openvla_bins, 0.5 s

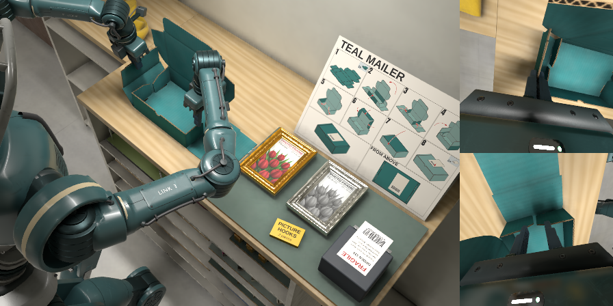R -73 -98 1367, -9 57 82, -68 56 -46, 33. L -267 -257 1427, 9 44 89, 74 57 -35, 3. Base. Camera 1124, -1 -58 -81

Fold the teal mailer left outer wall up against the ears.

128 128 128 128 128 128 78 143 137 117 140 116 133 8 128 128 128
